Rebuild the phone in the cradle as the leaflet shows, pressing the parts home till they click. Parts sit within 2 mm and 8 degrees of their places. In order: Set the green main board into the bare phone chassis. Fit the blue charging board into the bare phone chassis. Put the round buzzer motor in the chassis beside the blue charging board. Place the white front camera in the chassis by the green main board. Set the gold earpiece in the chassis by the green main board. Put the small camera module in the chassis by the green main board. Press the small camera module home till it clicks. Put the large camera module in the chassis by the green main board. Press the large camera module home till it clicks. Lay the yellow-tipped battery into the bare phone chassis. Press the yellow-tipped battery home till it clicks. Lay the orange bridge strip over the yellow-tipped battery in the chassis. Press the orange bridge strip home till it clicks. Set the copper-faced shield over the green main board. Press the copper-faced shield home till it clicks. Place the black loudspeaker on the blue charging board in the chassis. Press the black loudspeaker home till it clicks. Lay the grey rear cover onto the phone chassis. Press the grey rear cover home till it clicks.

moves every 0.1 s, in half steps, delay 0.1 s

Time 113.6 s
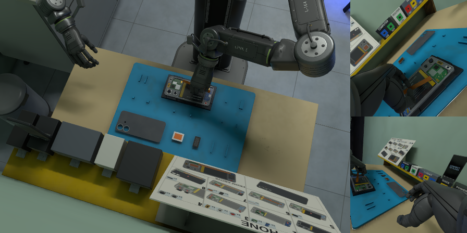C571 R425730387548587486517475405043t513511605i518567605m503567605r490567602l477569592e403689489 L509753371499600500535500594000t514471590i515454592m505463560r491466553l482467548e580680360

L504518508e464482506
Le479484505
L504506501
L502500501
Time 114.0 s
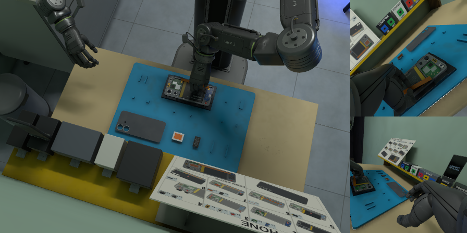C571 R426730387548587486517475405043t513511605i518567605m503567605r490567602l477569592e403689489 L509756374500600500529500596000t514471590i515454592m505463560r491466553l482467548e571675361

hold
hold
hold
L503500502500498503500
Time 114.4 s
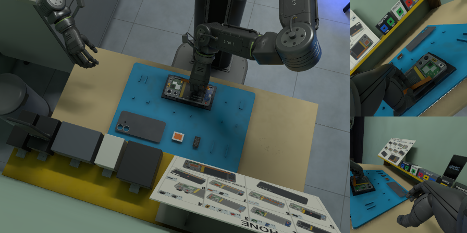C571 R425730387548587486517475405043t513511605i518567605m503567605r490567602l477569592e403689489 L509757374500600500529500596000t514471590i515454592m505463560r491466553l482467548e570674361

L503500502502496504500e496494502
L503500502502494507500e492488504
L502500501502494507500
L503500502501492508500e493486502
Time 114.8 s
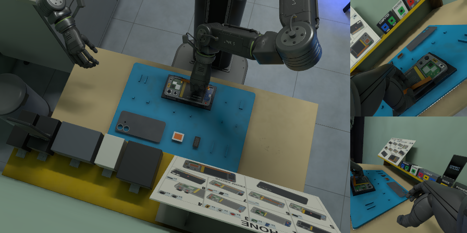C571 R426730387548587486517475405043t513511605i518567605m503567605r490567602l477569592e403689489 L509757374497600501526500596000t514471590i515454592m505463560r491466553l482467548e570673361

L503500502501492508500e493486502
L504500501501494508500e492484504
L503500500502494507500e495486504
L503500500502494507500
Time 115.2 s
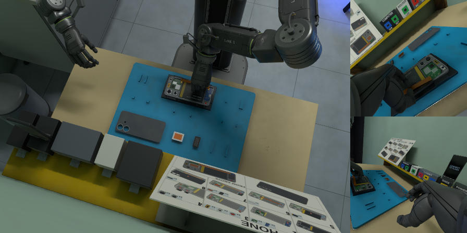C571 R425730387548587486517475405043t513511605i518567605m503567605r490567602l477569592e403689489 L509757374493600501523500597000t514471590i515454592m505463560r491466553l482467548e569671361

L504502501502492507500
L504500501502494507500
L504502501502494507500
L503504502502494507500
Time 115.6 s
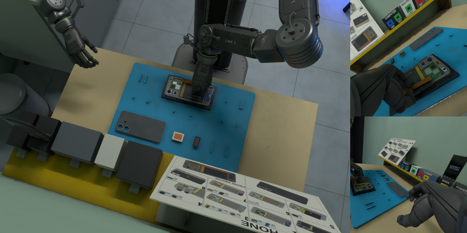C571 R425730387548587486517475405043t513511605i518567605m503567605r490567602l477569592e403689489 L509757374489599503519500598000t514471590i515454592m505463560r491466553l482467548e570671361

L503508502
L502510501
L502508501
L502506501
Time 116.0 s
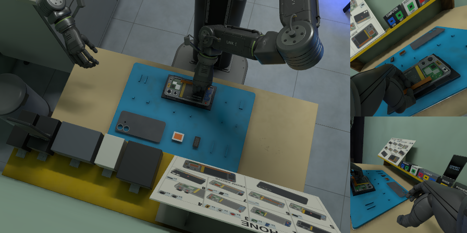C571 R425730387548587486517475405043t513511605i518567605m503567605r490567602l477569592e403689489 L509759374486599503517499599000t514471590i515454592m505463560r491466553l482467548e571672361

hold
hold
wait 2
Lt500499500i500501499
Lt499500500i500501500
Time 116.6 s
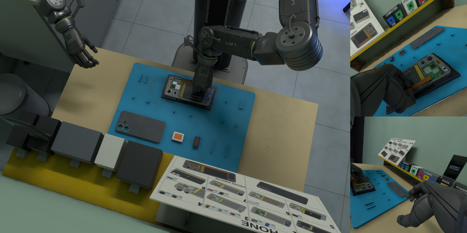C571 R426730387548587486517475405043t513511605i518567605m503567605r490567602l477569592e403689489 L509759374486599503517499599000t514471590i515454592m505463560r491466553l482467548e570673361

Lt500501500i500499500
Lt500502500i500498500
Lt500503500i499497500
Lt500503500i499496500
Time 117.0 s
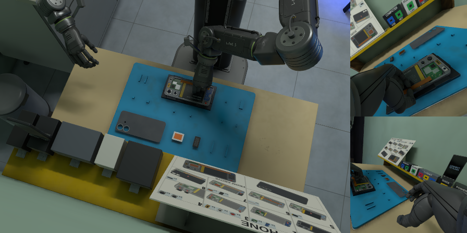C571 R425730387548587486517475405043t513511605i518567605m503567605r490567602l477569592e403689489 L509759374486599503517499599001t514471590i516453592m505463560r491466553l482467548e570673361

Lt500501500i499496500m500500501r500500501l500500501
Lt501500500m500500502
L503492502r500500502
L503482502e504484501
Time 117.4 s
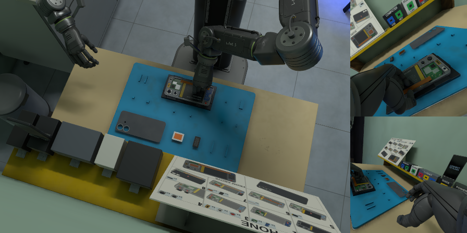C571 R425730387548587486517475405043t513511605i518567605m503567605r490567602l477569592e403689489 L509759374486599503517499599005t514473590i515449592m505463560r491466554l482467549e570673361

L503478502m500500501l500500501e503480502
Le502484501
hold
Ll501501500
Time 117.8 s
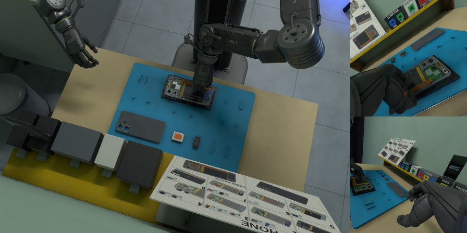C571 R426730387548587486517475405043t513511605i518567605m503567605r490567602l477569592e403689489 L509757374486599503517499599005t515473590i515448592m505463562r491466555l482467550e571671361

hold
hold
L502500501497500498500t500495501i501506500
L502502501493500492500
L502504501491500486500t500496500
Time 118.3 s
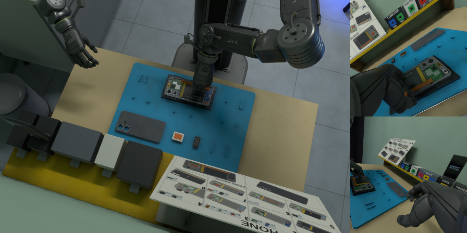C571 R426730387548587486517475405043t513511605i518567605m503567605r490567602l477569592e403689489 L509756374487599503517500599002t515471591i515451592m505463562r491466556l482467550e571671361

L502504501489500485500t500497500i501506499
L502504501489500485500t500497499e459496509
L502506501491498486500t500497500
L503508502t500496500e466498510
